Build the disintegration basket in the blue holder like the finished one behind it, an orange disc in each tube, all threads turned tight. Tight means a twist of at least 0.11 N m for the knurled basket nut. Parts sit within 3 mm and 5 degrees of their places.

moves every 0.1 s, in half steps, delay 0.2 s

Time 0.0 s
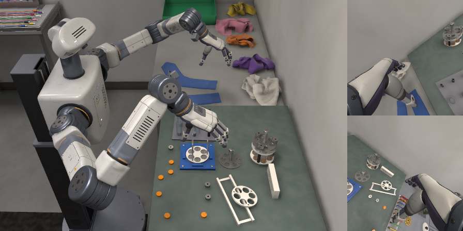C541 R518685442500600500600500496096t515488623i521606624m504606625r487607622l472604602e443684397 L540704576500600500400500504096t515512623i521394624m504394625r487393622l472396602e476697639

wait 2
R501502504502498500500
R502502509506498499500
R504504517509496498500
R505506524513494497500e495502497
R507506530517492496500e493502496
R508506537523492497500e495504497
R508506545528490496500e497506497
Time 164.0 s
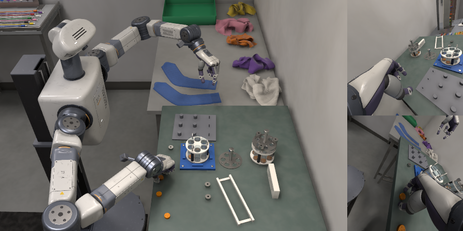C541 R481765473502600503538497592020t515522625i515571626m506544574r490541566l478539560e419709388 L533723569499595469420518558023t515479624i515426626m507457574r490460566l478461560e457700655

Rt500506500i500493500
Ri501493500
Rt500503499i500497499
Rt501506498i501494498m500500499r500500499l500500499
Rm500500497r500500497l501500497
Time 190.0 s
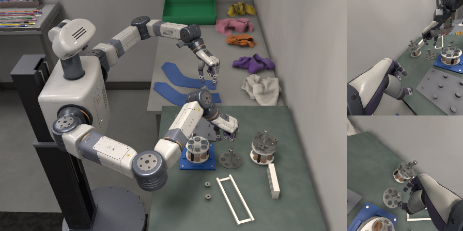C541 R546740495500600500600500493020t515522625i515572626m506543574r490540566l479539560e478703426 L533723569499595469420518558023t515479624i515426626m507457574r490460566l478461560e457700655

R498516500
R498506500
hold
hold
hold
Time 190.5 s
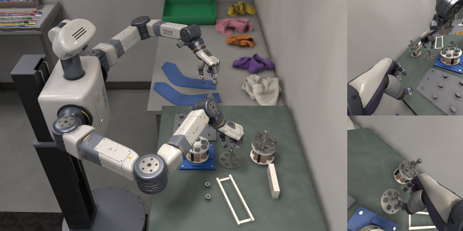C541 R550747494500600500600500496020t515522625i515572626m506543574r490540566l479539560e478706427 L533723569499595469420518558023t515479624i515426626m507457574r490460566l478461560e457700655

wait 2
R500514502
R500528502
R500532500
R502524500
R500514500
hold
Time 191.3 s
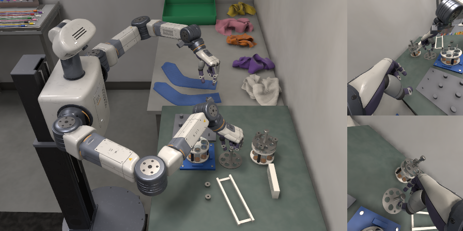C541 R550751495500600500600500496020t515522625i515572626m506543574r490540566l479539560e478708427 L533723569499595469420518558023t515479624i515426626m507457574r490460566l478461560e457700655

R500500500
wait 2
Rt500506500i500493500
hold
Ri500492500
Rt500505500i500492500
Rt500505500i501492500
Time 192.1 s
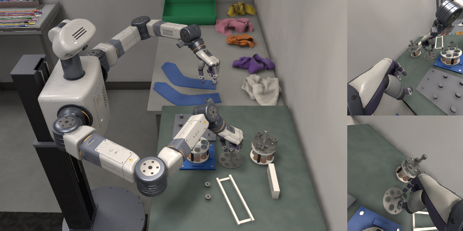C541 R550752495500600500600500496012t515527625i515566626m506543574r490540566l479539560e478709427 L533723569499595469420518558023t515479624i515426626m507457574r490460566l478461560e457700655

Rt500505500i500497499
Rt500503499i501494498
Rt500508497i501489496m500500498r500500498l500501498
Rt501512496i502485495m500500497r500500497l501500497
Rt501514496i502485495m500500497l501500497
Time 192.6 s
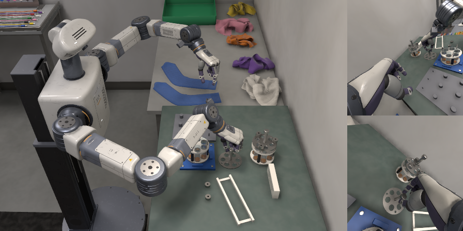C541 R550752495500600500600500496007t515530625i516561626m506543574r490540566l479539560e478709427 L533723569499595469420518558023t515479624i515426626m507457574r490460566l478461560e457700655

Rm500500497r500500497l501500497
Rm500500497r500500497
Rm500500497l500500498
Rm500500497r500500497l500500498
hold
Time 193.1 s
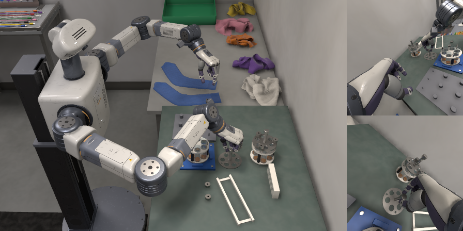C541 R550752495500600500600500496007t515530624i516559626m506544569r490540561l479539555e478709427 L533723569499595469420518558023t515479624i515426626m507457574r490460566l478461560e457700655

R500496500m500500497r500501497l500501498
R500480500
R500458500500496500500i502487496m500500497r500501498l500501498e500474498
R498432502500486500500
R492414500500476500500
R479398501502470500500m500501498r500501499l500501499
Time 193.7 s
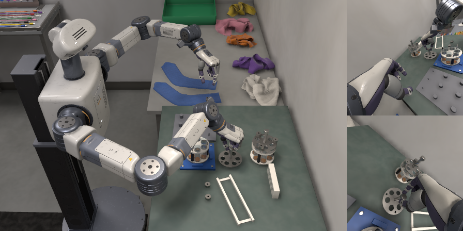C541 R550748495500600500600500498007t515530624i516560626m507544565r490541557l478540552e478705426 L533723569498595469420517558023t515479624i515426626m507457574r490460566l478461560e457700655

R464394504502466500500
R440406511500464500500e479458475
R417428514500464500500t502514496r499502499
R396458515500464500500
R390482516500466502500
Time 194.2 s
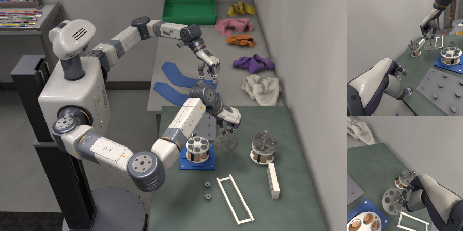C541 R544726496500600500598500521007t515530624i516560626m507545563r490542556l478541551e475698422 L533723569498595469420518558023t515479624i515426626m507457574r490460566l478461560e457700655

R402500515500470502500
R421508513500476502500
R453516508500486502500
R479520503502494502500
R496516501
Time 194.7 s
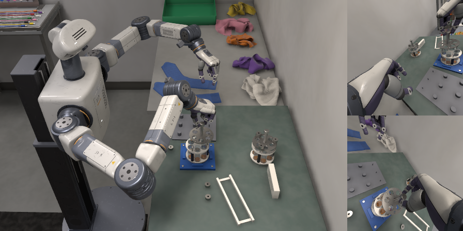C541 R518721500501600500588500548007t515530624i516560626m507545563r490543555l478542551e467697413 L533723569498595469420518558023t515479624i515426626m507457574r490460566l478461560e457700655

hold
hold
hold
hold
hold
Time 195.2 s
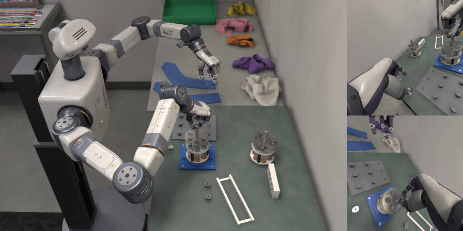C541 R517724500500600500587500549007t515530624i516560626m507545563r490543555l478542551e467699413 L533723569498595469420517558023t515479624i515426626m507457574r490460566l478461560e457700655

hold
R500502500498498498500
R502506502
R502510502
R502510502500500498500
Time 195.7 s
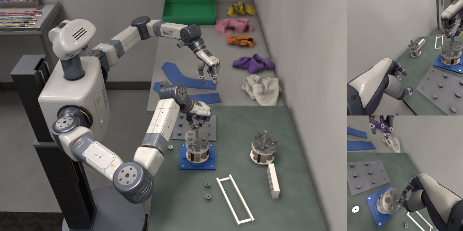C541 R517724500500600500587500549007t515530624i516560626m507545563r490543555l478542551e467699413 L533723569499595469420518558023t515479624i515426626m507457574r490460566l478461560e457700655

R500510500e495498495
R500510500
R500508500
R500510500
R500510500
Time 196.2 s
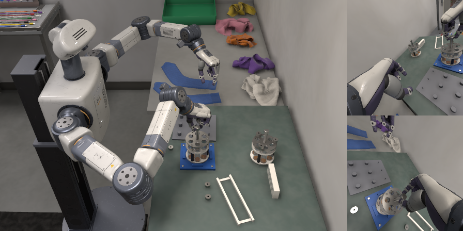C541 R518727500501600500587499550007t515530624i516560626m507545563r490543555l478542551e467699412 L533723569498595469420518558023t515479624i515426626m507457574r490460566l478461560e457700655

R500510500
R500508500
R500506500
hold
hold
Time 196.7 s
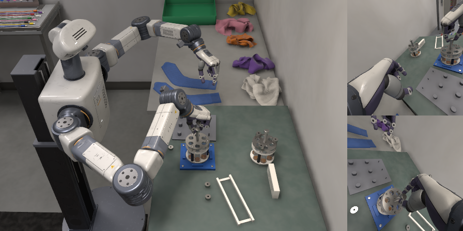C541 R518729500501600500587499550007t515530624i516560626m507545563r490543555l478542551e466700412 L533723569499595469420518558023t515479624i515426626m507457574r490460566l478461560e457700655

R500502500t501510497i502490497 L491500488502502498500t500499500i500502499
Rt500503499i500497499 L478502470504504499500t500495500i500507499m500500499r500500499l501500499
R498500500t500499500i500501500 L461512446507508497500t500501500i500501500m500500501r499500500l501500500
R498494498t500497500i499503500 L451524429509510498500t500496499i500504499m499500500r500500499
R500472492502500498500t500495500i499506500m500500501 L441534417513510499500t500501500i500498500m500500501r500499500
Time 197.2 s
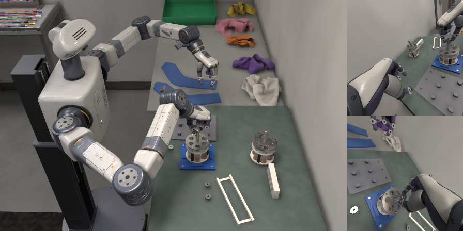C541 R518730500502600500587499550008t515530624i515560626m507545563r490543555l478542551e466701412 L530723566499596471421517559018t515477624i515430625m507457573r490460566l479461559e458700655

R505452479504500499500t500488500i500514499m500500502r500499502l500499501 L438538412513510499500
R508444446508498500500t500493500i500511499m500499507r500498506l501498505 L433538409513510497500e546490461
R510452412512498501500i500506500m500499504r500498504l501499504 L435538409513510497500e551488454
R513466388515498499500i500501500m500500506r500498507l501499506 L435536409513510499500e555486447
R516480378515498499500m500500506r500499505 L435540409513512499500r500501500
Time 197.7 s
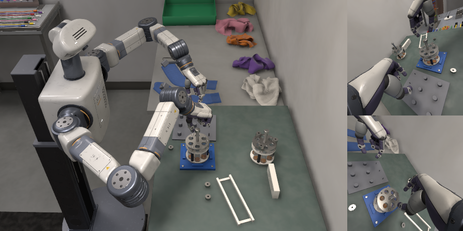C541 R518721494502600504586497550024t515520624i515573625m507544567r490541559l478540554e463699409 L515732546499598481427512567020t515477624i516429625m507457574r490459566l479461559e466699649

R516492376515498499500r500500505l500499504 L435542409513512499500
R516496376514498501500r500500502l500500502 L438544412511510498500
R516498378514498501500 L439552416511510498500
R516498376515498499500 L440560421513510497500
R516502378513498499500i500499500 L453566436513510497500e544518414
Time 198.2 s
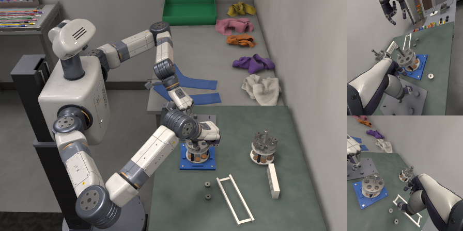C541 R523717461501598518586490551024t515520624i515574625m507544574r490540566l478539559e441703394 L498744522499600492434505575020t515478624i516429625m507457574r490460566l479461559e484698628

R516506376513498499500 L466570451511508498500e533520429
R515514389512496501500 L483558476506506499500e516524465
R514522405512498501500e479506493 L494542492
R510530439508498500500e485502494 L500522500
R506528466504500499500e486500497
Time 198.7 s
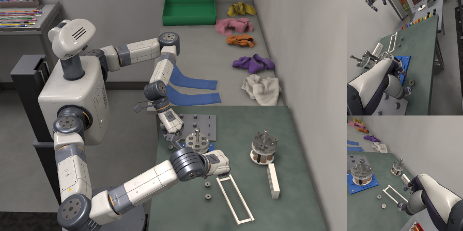C541 R526719433501596529584484551023t515520624i515573625m507544574r490540566l478539559e431706391 L490759512500600500439500579020t515478624i516429625m507457574r490460566l479461559e491703613

R500520490
hold
hold
hold
hold
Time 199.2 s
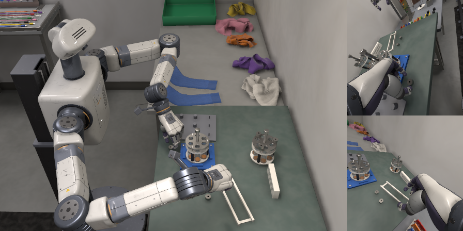C541 R527723429502595531584482551023t515520624i515573625m507544574r490540566l478539559e430706390 L490759512500600500439500579020t515478624i516429625m507457574r490460566l479461559e491703613

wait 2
L498512502
L498526502
L498530502
L500522500
hold
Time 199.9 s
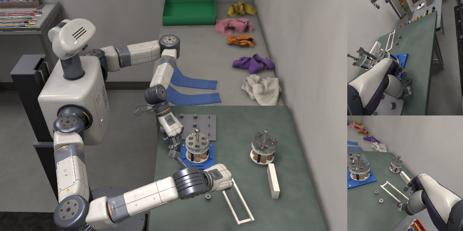C541 R527723429502595531584482551023t515520624i515573625m507544574r490540566l478539559e430706390 L490762512500600500439500579020t515478624i516429625m507457574r490460566l479461559e491705613

hold
L500500500
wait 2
Lt500496500i500504500
hold
Lt500496500
Lt500496500i500504500
hold
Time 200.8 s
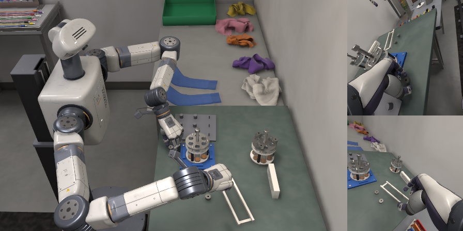C541 R527723429502595531584482551023t515520624i515573625m507544574r490540566l478539559e430706390 L490765512500600500439500579016t515475624i516431625m507457574r490460566l479461559e491707613

Lt500497500i500504500
Lt500497500i500504500
Lt500497500i500504500
Lt500496500i500504500
Lt500499499i500502499
Lt500494498i500506498m500500498r500499498l500499498
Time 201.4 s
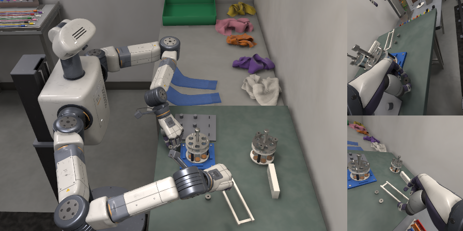C541 R527723429502595531584482551023t515520624i515573625m507544574r490540566l478539559e430706390 L490765512500600500439500579008t515470624i516437625m507457574r490460566l479461559e491707613

Li501506498m500500497r500500497l500500497
Lt501493499m500500497
Lm500500497r500500497l500500498
Lm500500497r500500497l501499498
Lm500500497l501499498
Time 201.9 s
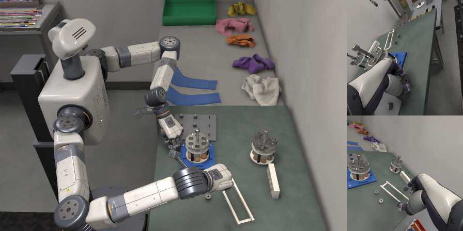C541 R527723429502595531584482551023t515520624i515573625m507544574r490540566l478539559e430706390 L490765512500600500439500579007t515469624i516438625m507457571r491460563l479461557e491707613

Lt500494498m500500497r500500497l500499498
L500496500
L500480500m500500497r499499498l500499498
L502458500
L504432499500502500500
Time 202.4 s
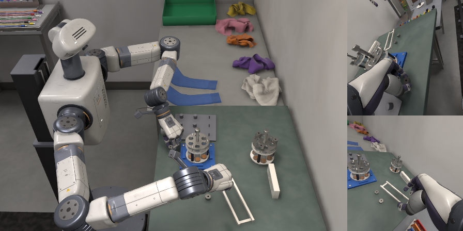C541 R527723429502595531584482551023t515520624i515573625m507544574r490540566l478539559e430706390 L490764512500600500439500579007t515469624i516438625m507456567r491460559l479460554e491707613

L509412496500504500500m500499499r500499499l500500499
L520398492500504500500e496432501
L531396491500504500500e494434501
L544396486500506500500e495444495
L556404480e497452485
